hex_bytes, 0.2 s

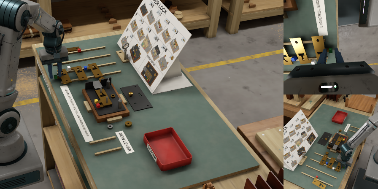R -298 1180 1636, 1 100 0, -92 1 -39, 26. Base. Camera 2104, 4 61 79, 100 -6 0

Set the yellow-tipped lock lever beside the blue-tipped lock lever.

8317ED6F4800800800C2F800800800
